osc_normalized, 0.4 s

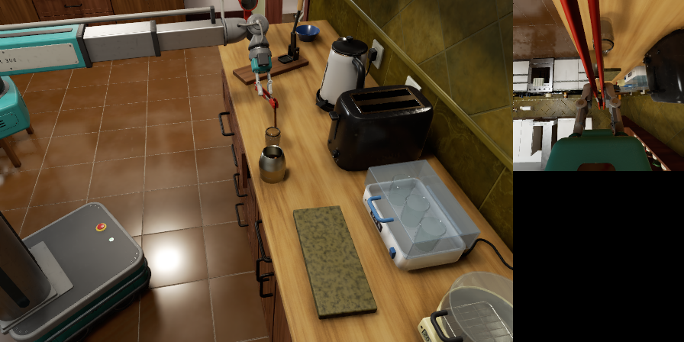R 687 -544 162, -38 -59 -71, 84 -54 -1, 16. Camera -22 -1247 785, 50 52 -69, 72 -69 0

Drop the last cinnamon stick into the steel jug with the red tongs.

[-0.316, -0.309, 0.008, -0.006, -0.008, -0.032, 0.76]
